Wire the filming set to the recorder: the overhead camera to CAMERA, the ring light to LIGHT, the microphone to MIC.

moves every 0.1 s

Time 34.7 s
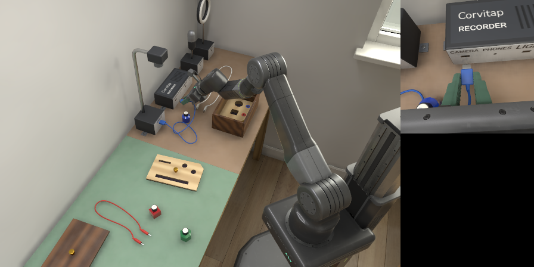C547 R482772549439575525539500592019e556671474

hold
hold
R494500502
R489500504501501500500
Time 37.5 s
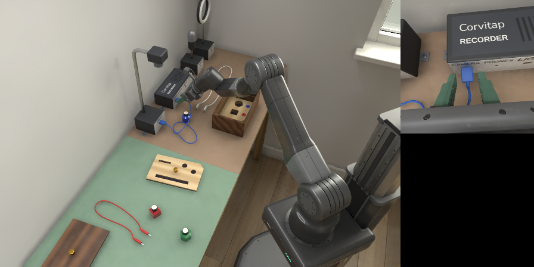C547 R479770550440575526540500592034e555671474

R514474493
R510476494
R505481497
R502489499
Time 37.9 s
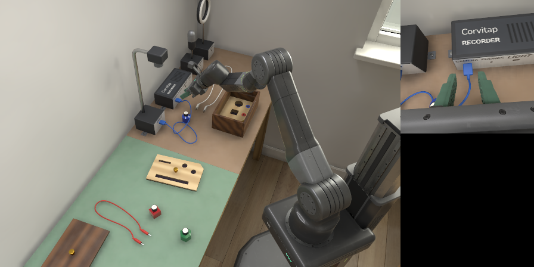C547 R483760548439575526540500592034e559664470

hold
hold
hold
B498499500
B493494500
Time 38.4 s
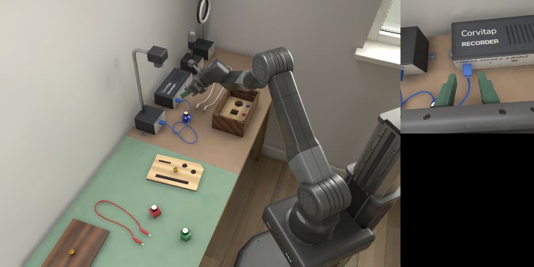C547 R483759548440575526540500592034e559663470

B486487500
B479480500
R501500500 B473474500
B467468500
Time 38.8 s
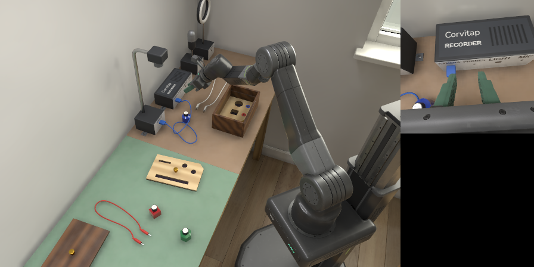C547 R488760559440575526540500592034e564663481

B461463500
B456459500
B453456500
B451454500
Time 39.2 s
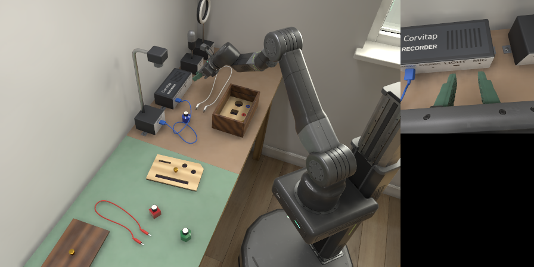C547 R498760582440575526540500592034e574663503

B450452499
B450452499
B451453500
B453455500
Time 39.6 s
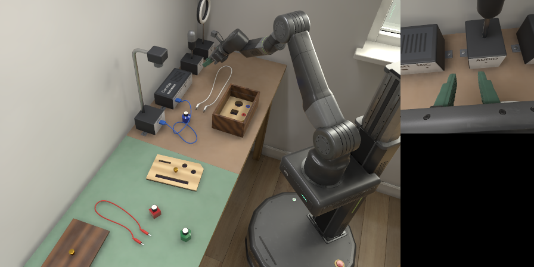C547 R510760609440575526540500592034e585663531

B456458500
B460462500
B464467500
B470472500
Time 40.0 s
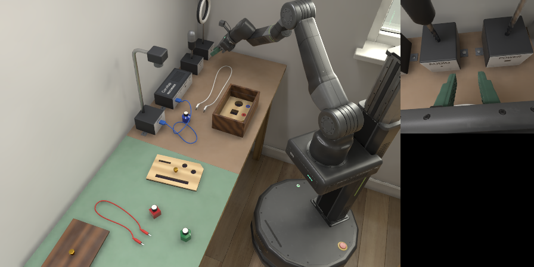C547 R520760632439575526540500592034e595663553

B477478500
B484484500
B491491500
hold
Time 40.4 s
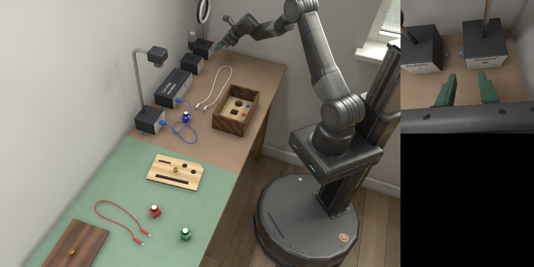C547 R524760641439575526540500592034e599663562

hold
hold
hold
hold
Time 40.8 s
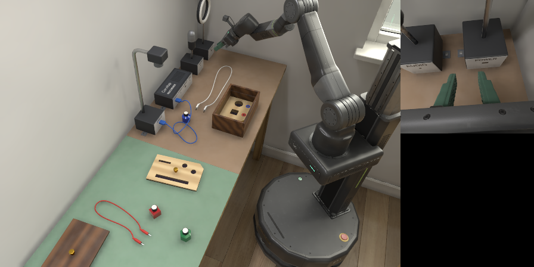C547 R524759641440575526540500592034e599663562

hold
hold
R497499489
R493500478500499500500
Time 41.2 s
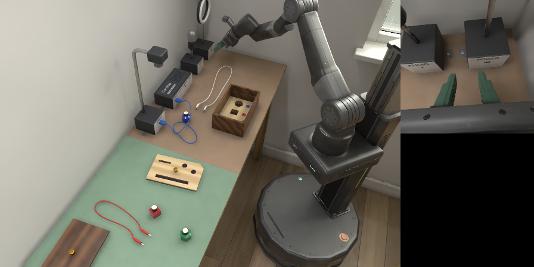C547 R523759638439575526540500592034e599662562

R489500463499492498500
R486501453499484496500
R484501447499477496500
R484502445499474496500
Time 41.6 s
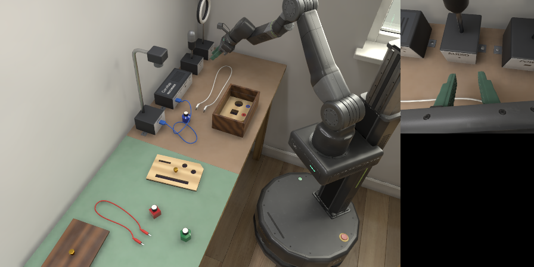C547 R517760619439578510515500599034e596658556

R485501447500472497500
R486500449500471498500
R487501450500471498500
R487501452500471498500
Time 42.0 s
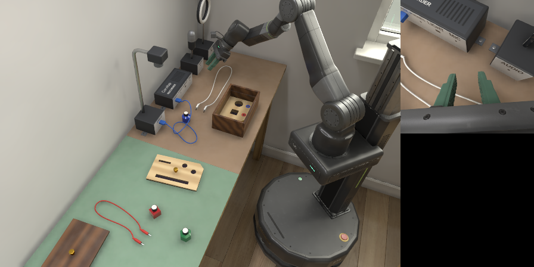C547 R511761597443581485474499596034e592656553

R488500453500471499500
R489500454499472500500
R489500454499472501500
R489501453499471501500
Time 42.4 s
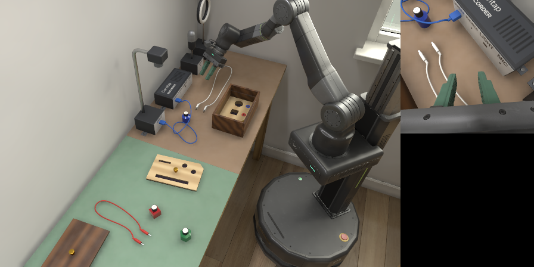C547 R506761577454581463437499577034e587658550

R489500452499471501500
R488500451499472501500
R488504451498474501500
R490508454497477500500
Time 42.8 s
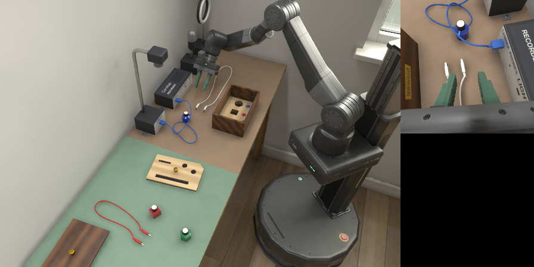C547 R501763557471579446411499546034e578660546

R494513470498485500500
R497515486499494500500
R500511496
hold
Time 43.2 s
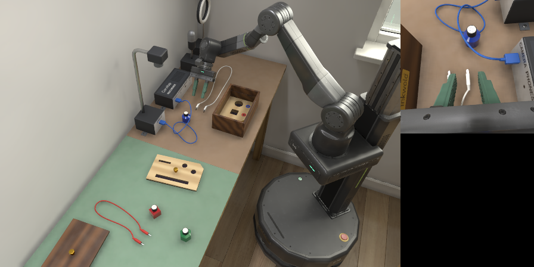C547 R499768551477579443407500538034e573665545

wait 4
R501499500
hold
hold
hold
R503502498501500503483
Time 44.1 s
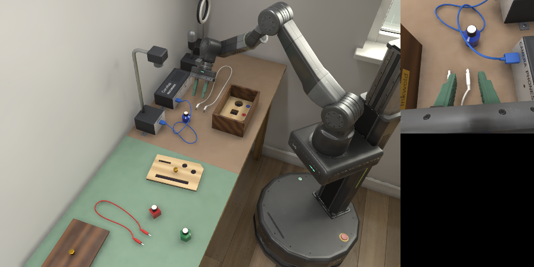C547 R499768551476578443407500538034e573665545

R505505496503500506500
R506507495504500510500
R505508495505500513500
R505509495506500514500
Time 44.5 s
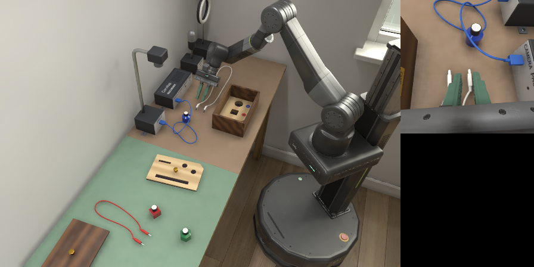C547 R501771549464577447409483537017e575662544

R504510495506500514500
R504510497506500513500
R503511498505500511500
R502512498503500507500
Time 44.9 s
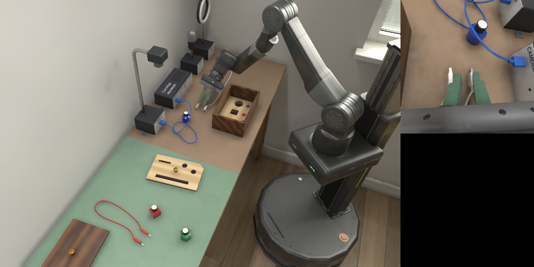C547 R503776548451573453413464535017e576660543

R501512498502500503500
R500509499
R500506499
hold
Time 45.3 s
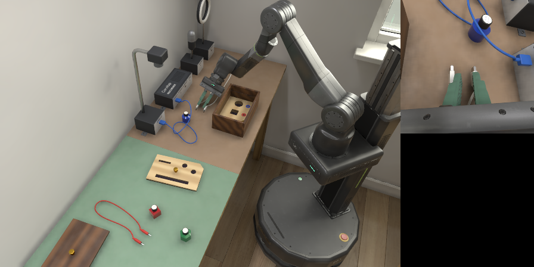C547 R503779548450573454414462534017e575662544

R500502500
R497502501
R494501502
R492502503
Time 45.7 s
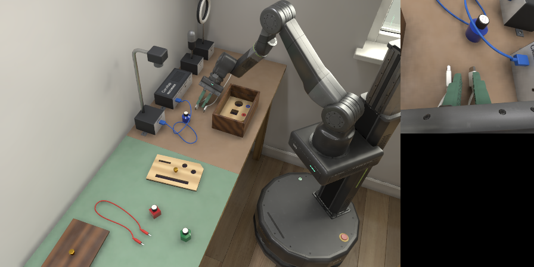C547 R501779549449573454414462534017e574663544

R492503503
R492503502
R493501501
R493499502500501500500
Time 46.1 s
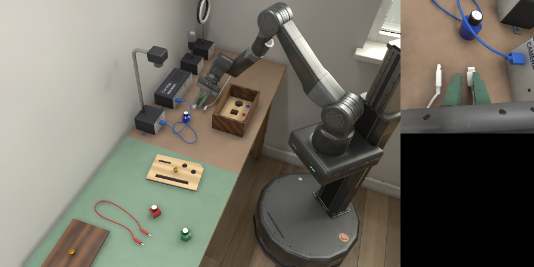C547 R497780550450573454414463535017e572665545

R494499502500503500500
R494499502500505500500
R495499501500505500500
hold
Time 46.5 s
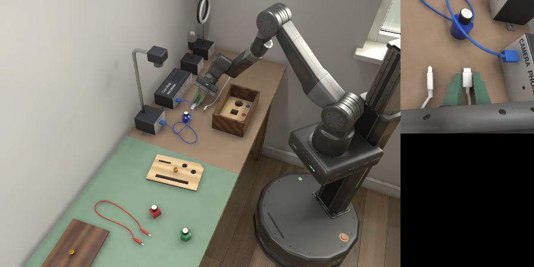C547 R495780551447573457416463540017e571666544

hold
R501499500500501500500
hold
R501499499
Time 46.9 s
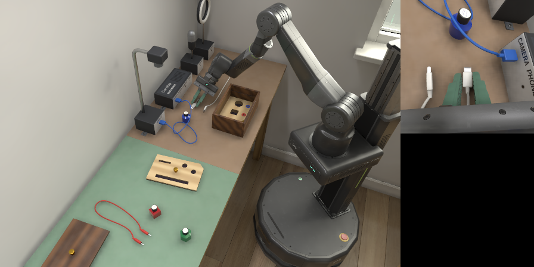C547 R495780551447573457416463541017e571665544

hold
hold
hold
R500499500497502494500
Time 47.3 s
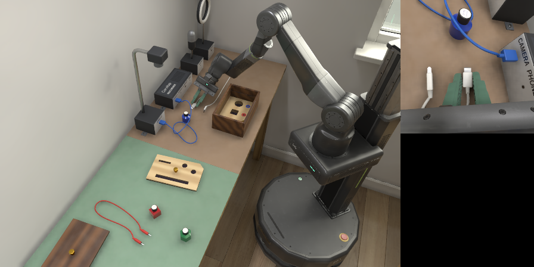C547 R495780551447573457416464541017e571665544

R499500501494504488500
R499501501492505486500
R499501500491504485500
R499501500492502485500
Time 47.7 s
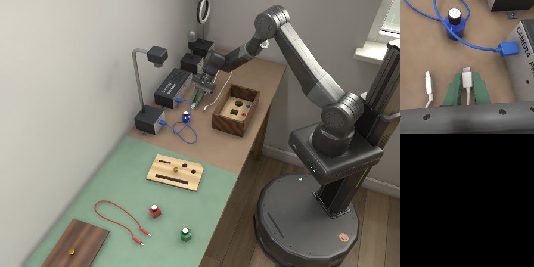C547 R494781551461578451414488549017e570668545

R500501500493501486500
R501500500495500491500
hold
hold
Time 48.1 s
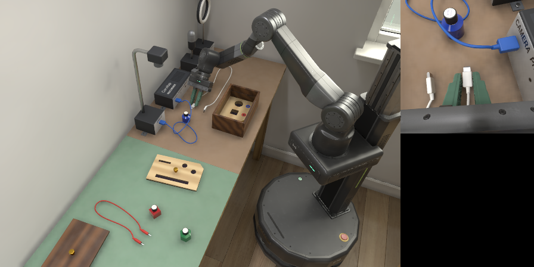C547 R494781552470579446413500550017e568672547

R500499499500500501497
hold
R501500499
R501503499
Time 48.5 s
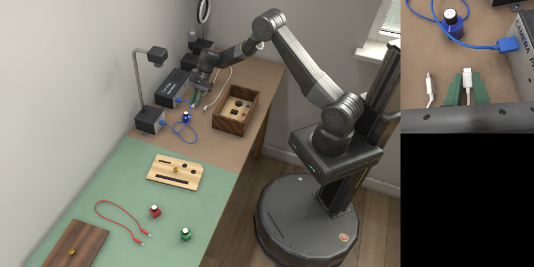C547 R494781552469578446413500550015e568672547

R501506499
hold
hold
hold
R501503499500500499492
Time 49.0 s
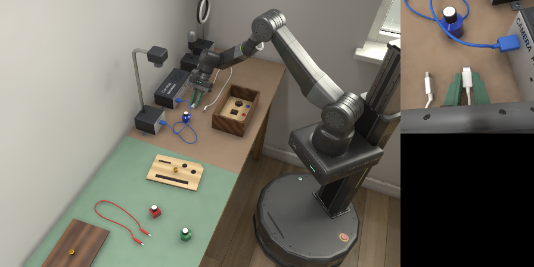C547 R494782552469578446413500550015e568673547

R501503499500500499492
R501503499501500500492
hold
hold
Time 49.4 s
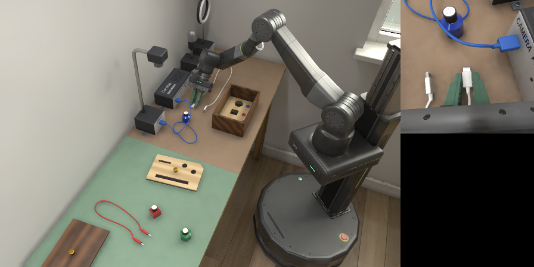C547 R494782552469578446413500550015e568673547

hold
R502498502
R504490507
R509479515500504500500
R516470524501510499500
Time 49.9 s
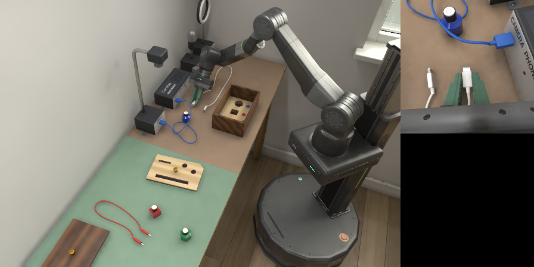C547 R495778555468579447414500552015e571670548

R523468532502516499500
R528471536502520498500
R528477540501522497500
R524482546501524497500
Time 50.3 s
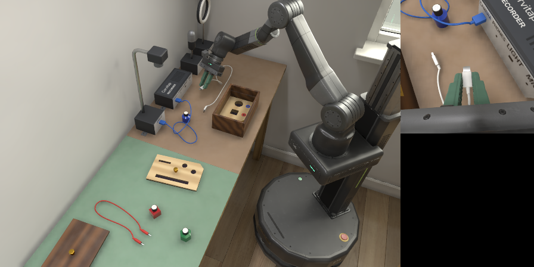C547 R506766571457581460432501573015e583659549

R518487551502525498500
R513491554503525499500
R508495556503525500500
R505498557502525501500
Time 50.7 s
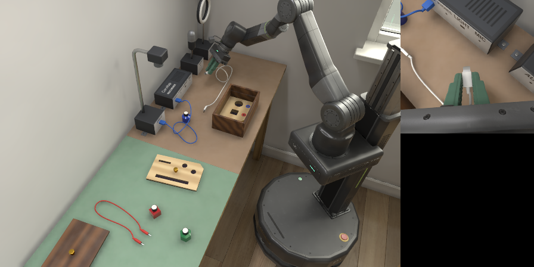C547 R512762594447582480464500593015e591657553

R505500557502524501500
R507501557502524501500
R511503556501524502500
R516505554500524503500
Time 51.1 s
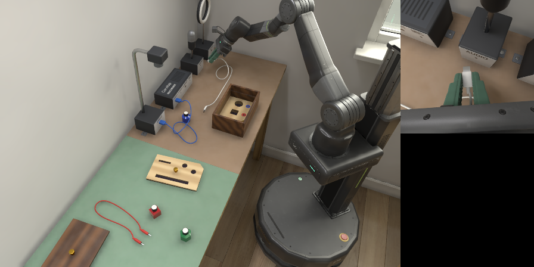C547 R515763619442582501499498600015e595662559

R521508552500523502500
R525509549500521502500
R526512546500519502500
R522514543500516502500
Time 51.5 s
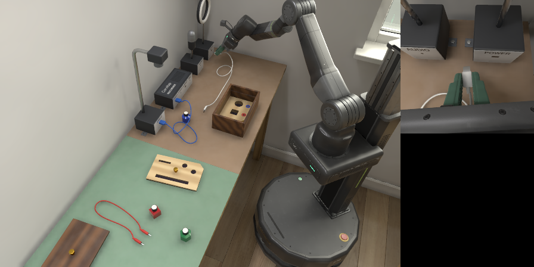C547 R525767641442580518530500595015e599668566

R511514533501511502500
R499512521501506501500
R493507509
R495503502
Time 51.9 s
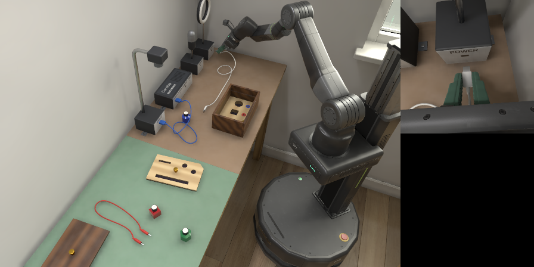C547 R526772651443579525540500592015e600676571

hold
hold
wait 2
R499499498
hold
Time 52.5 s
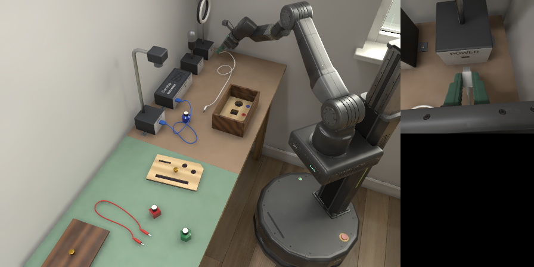C547 R526772651443579525540500592015e599676571

hold
R500500499
hold
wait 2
R499499499
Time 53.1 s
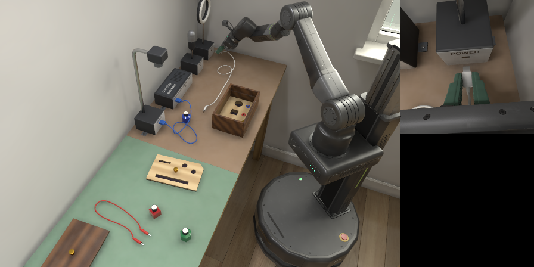C547 R526772651443579525540500592015e599676571

R494499502
R489499504
R488500504
R491499503501500501500
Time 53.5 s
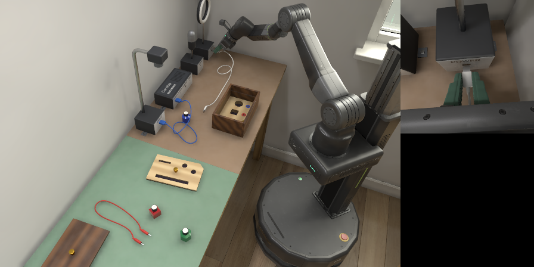C547 R522772653444579524540500592015e597679572

R493498502
R492499502
R490499503
R490499504
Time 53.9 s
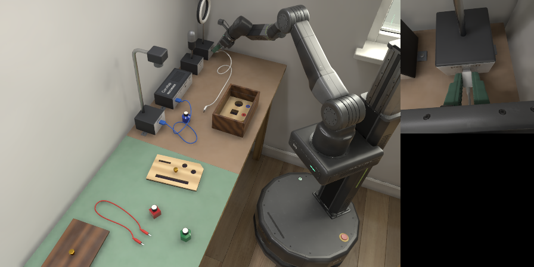C547 R520772653444579525540500592015e597681572

R491499503
hold
R496499501
R499499499
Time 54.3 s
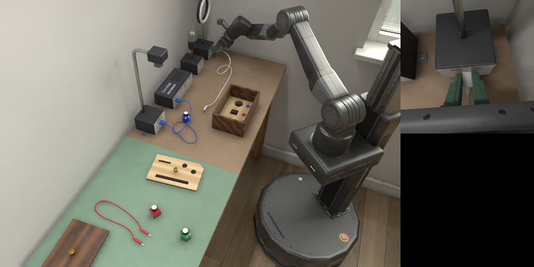C547 R520772654444579524540500592015e596681573

R500499499501500501500
R501499498
hold
hold
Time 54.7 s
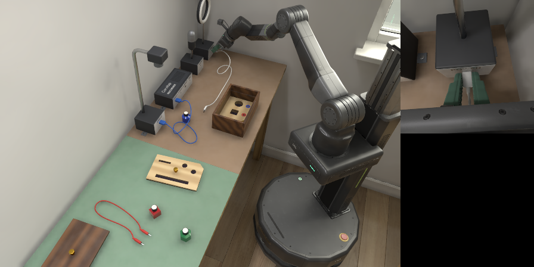C547 R520772654443578525540500592015e596681572

R500499498500499500519
hold
R501499498500500500500
hold
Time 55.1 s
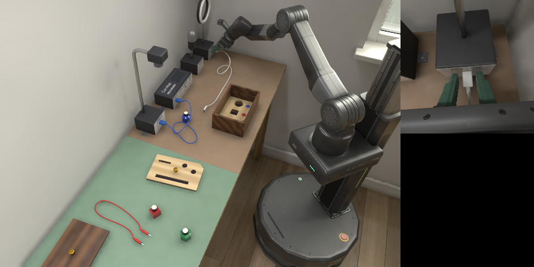C547 R520773653443578525540500592034e596680572

hold
hold
R501498499
R505491496
R510484491500499500500
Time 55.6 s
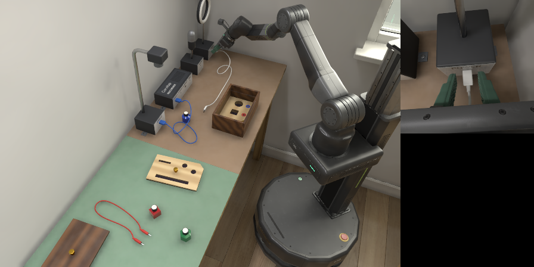C547 R521771653443578525540500592034e597679572

R510480477500494500500
R506480462500488501500
R498486450500482501500
R492494444500478501500
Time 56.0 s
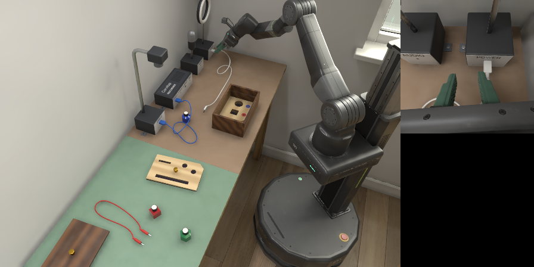C547 R523764639439578516524500597034e600667565

R488499442500476501500
R488498442500474501500
R489498442500472501500
R490498443500471501500
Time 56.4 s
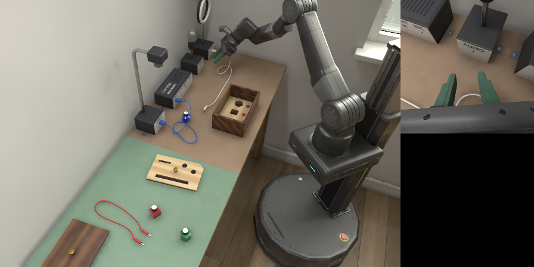C547 R519763615436577492487499599034e597661560

R490499444499472501500
R491498444499472501500
R491498444499471501500
R492498444498471501500
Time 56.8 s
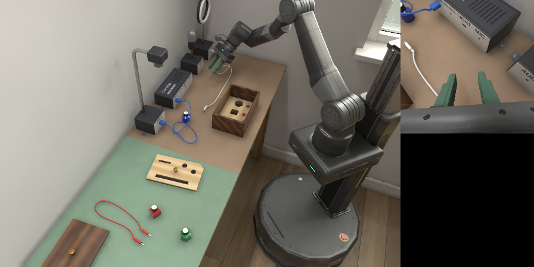C547 R515762591444576467448499586034e593660556

R492499443498472501500
R492499442499472501500
R492498443499474501500
R492499444498476500500
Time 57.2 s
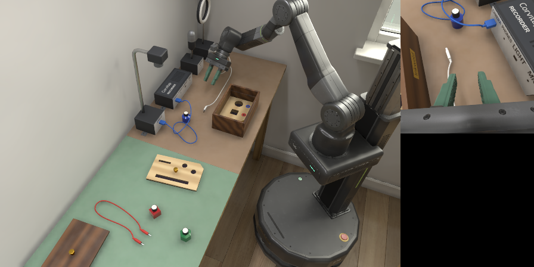C547 R511762567460574446419499559034e586659551

R493502447498480500500
R493507453499484500500
R496512469500490500500
R499516485500496500500
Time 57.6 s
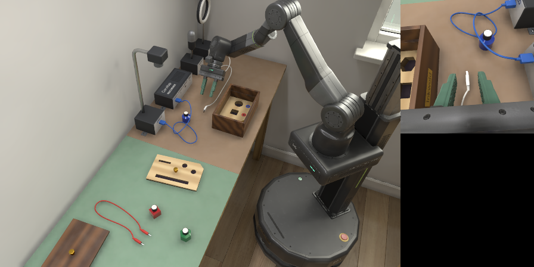C547 R509765548474574437407500538034e578660545

R500511496
hold
hold
R501499499
R501499499500500500483
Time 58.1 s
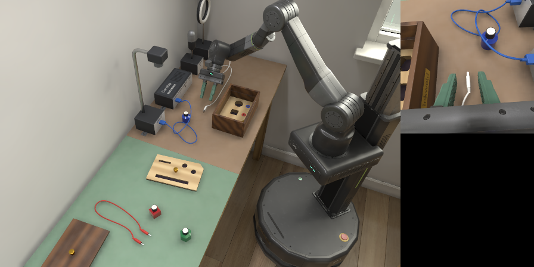C547 R508768547475573437407500537034e577661545

R499502500499500497500
R496505500498500494500
R494508500496500491500
R494508499495500488500
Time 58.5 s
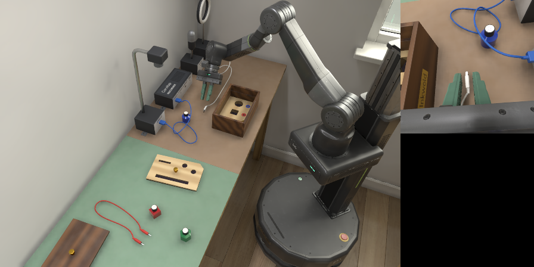C547 R507770547481573435408509537017e574665547

R494509499494500486500
R495510499494500486500
R497511500494500487500
R498511499495500489500
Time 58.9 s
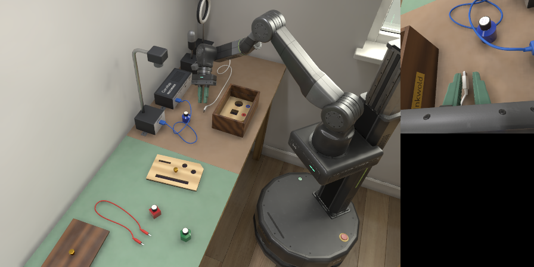C547 R504774547495570428412530535017e568677550

R499512499497500493500
R500511499499500497500
R501508499
R501505499
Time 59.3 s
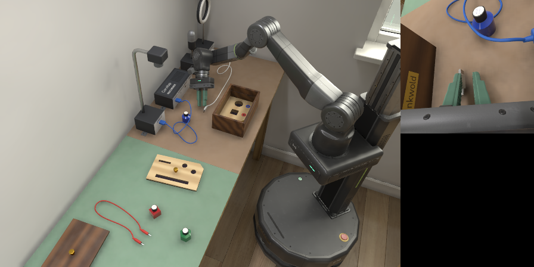C547 R504779547500568427414538535017e565683551

R501503499
R502502499
R505502498
R508501497
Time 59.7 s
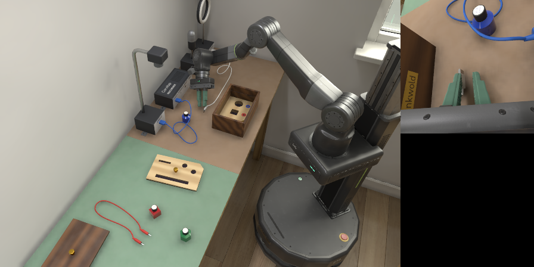C547 R504779547500568426414537535016e565682551

R510502496
R510503495
R509503496
R508500496
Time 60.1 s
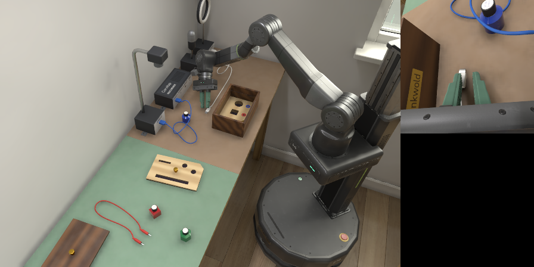C547 R508780545500568426414538535017e567680551

R508499497500498500500
R508499496500497500500
R507499497500496500500
R506499497500495500500
